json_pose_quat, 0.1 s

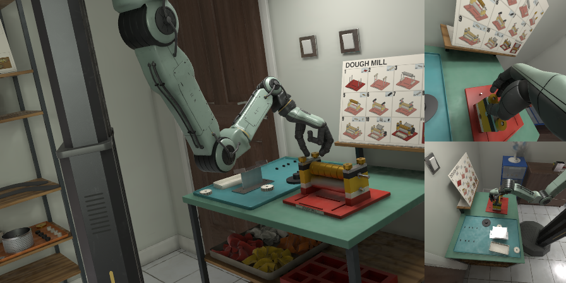R 570 274 908, -1 0 -100, 93 -38 -1, 29, tips 19 32 149, 31 81 150, 8 81 149, -13 51 70. Base. Camera -1 -1158 1300, 16 97 -20, 97 -19 -16
{"arm": {"position": [0.570, 0.274, 0.908], "rotation": [0.003, -0.830, -0.558, 0.002], "gripper": 0.029, "thumb": [0.019, 0.032, 0.149], "index": [0.031, 0.081, 0.150], "middle": [0.008, 0.081, 0.149], "ring": [-0.013, 0.051, 0.070]}, "base": [0.000, 0.000, 0.000]}

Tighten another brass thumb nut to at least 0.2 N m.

{"arm": {"gripper": 0.032, "thumb": [0.019, 0.031, 0.149], "index": [0.031, 0.082, 0.150], "middle": [0.009, 0.081, 0.149], "ring": [-0.013, 0.050, 0.077]}}
